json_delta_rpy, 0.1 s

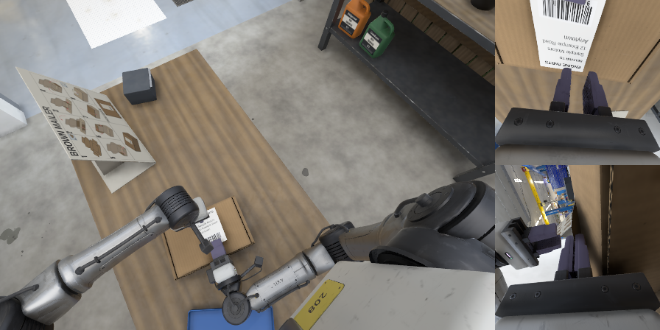R 283 15 901, 93 -32 -17, -16 5 -99, 0. L 378 11 943, 0 0 -100, 32 95 0, 20. Base. Head -43 69. Camera 201 -38 1617, 27 -25 -93, -68 -73 0

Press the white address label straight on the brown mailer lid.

{"right": {"position": {"x": -0.2, "y": 0.0, "z": -0.6}}, "left": {"position": {"x": -1.2, "y": -5.9, "z": -11.4}}}
